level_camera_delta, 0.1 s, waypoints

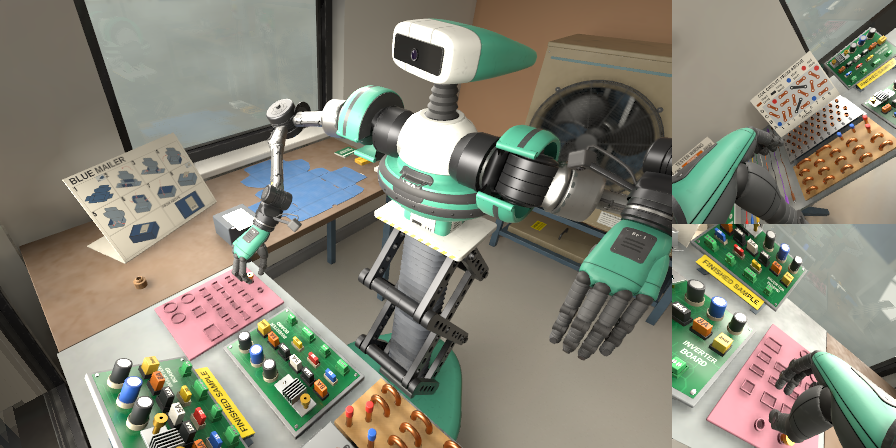R -220 700 763, 0 100 -1, -74 -1 -67, 26, tips 15 26 124, 24 67 125, 7 68 126, -10 40 66, -21 39 59. L 328 389 349, 0 100 1, 73 0 69, 96, tips 15 12 123, 21 -106 124, 4 -106 125, -13 -107 122, -28 -104 102. Base. Camera 783, 0 57 82, 100 0 0

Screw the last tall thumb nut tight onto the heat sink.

R478510544500497500501t499501499i501499500m499500500r500500500l500500500 L500500500499500499500 B500500499
